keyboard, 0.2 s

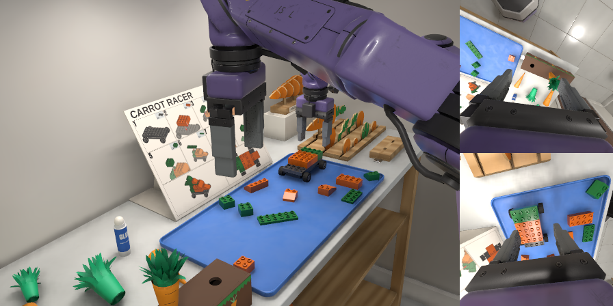R 219 464 1154, -1 100 0, 79 1 -62, 68. L 3 244 567, 0 100 0, -40 0 -91, 94. Camera 574, -2 40 92, 100 5 0

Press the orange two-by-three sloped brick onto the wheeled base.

R> d4 f9 s43 x22
